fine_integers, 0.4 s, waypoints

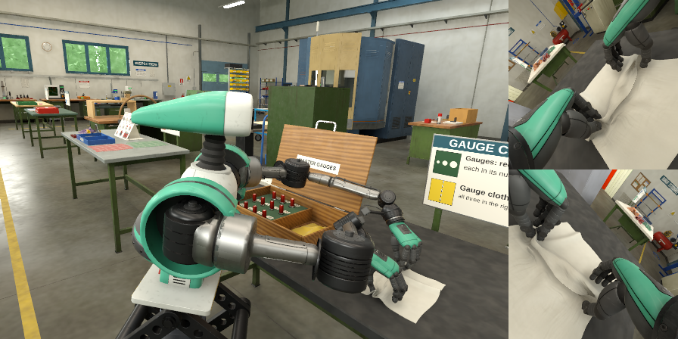R 539 49 17, 6 -1 -100, 91 -41 6, 44, tips 14 18 124, 21 77 125, 4 77 125, -13 78 122, -27 80 110. L 637 176 26, 3 -8 -100, -36 93 -9, 0, tips 15 -36 126, 23 -51 126, 4 -49 127, -13 -47 122, -28 -49 110. Base. Camera 193 -772 573, -4 97 -25, 100 5 3
53907,4921,1671,26033,16805,773,4439,1442,1752,12418,2096,7682,12530,396,7701,12521,-1275,7780,12156,-2740,7964,10951,63700,17574,2593,-5742,30680,-1380,0,1482,-3642,12558,2252,-5057,12579,422,-4944,12655,-1261,-4668,12156,-2767,-4927,10956,0,0,0

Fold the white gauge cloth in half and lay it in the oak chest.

54241,4436,985,25876,16677,803,2166,1343,2895,12250,2094,7540,12531,394,7558,12523,-1273,7628,12158,-2734,7984,10949,63846,17534,2494,-5745,30698,-1365,5,1898,-6974,11048,1878,-3252,11767,489,-3940,12131,-1260,-4659,12155,-2758,-4923,10956,4,6,2
